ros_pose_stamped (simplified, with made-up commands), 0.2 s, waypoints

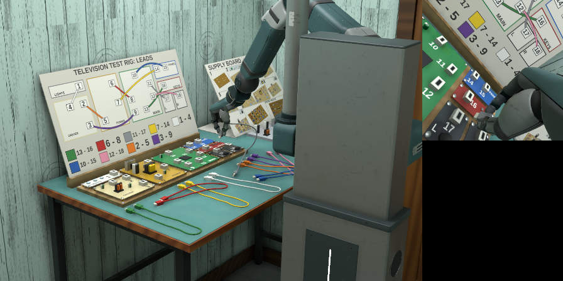R 262 639 95, 19 6 -98, 9 99 8, 1, tips 17 36 125, 16 59 125, 7 45 63. Base. Camera -1289 -545 698, 74 59 -31, 62 -78 0
pose: {position: {x: 0.2620, y: 0.6387, z: 0.0953}, orientation: {x: 0.051, y: 0.994, z: 0.035, w: 0.095}}
gripper: {position: 0.0012}
thumb: {thumb_x: 0.0169, thumb_y: 0.0357, thumb_z: 0.1246}
index: {index_x: 0.0157, index_y: 0.0589, index_z: 0.1253}
middle: {middle_x: 0.0067, middle_y: 0.0449, middle_z: 0.0628}
base: {forward: 0.0000, left: 0.0000, turn_left: 0.000}

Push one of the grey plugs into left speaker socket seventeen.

pose: {position: {x: 0.2556, y: 0.6424, z: 0.0700}, orientation: {x: 0.049, y: 0.994, z: 0.041, w: 0.094}}
gripper: {position: 0.0000}
thumb: {thumb_x: 0.0169, thumb_y: 0.0452, thumb_z: 0.1216}
index: {index_x: 0.0177, index_y: 0.0479, index_z: 0.1213}
middle: {middle_x: 0.0066, middle_y: 0.0450, middle_z: 0.0628}
base: {forward: 0.0001, left: 0.0000, turn_left: 0.001}
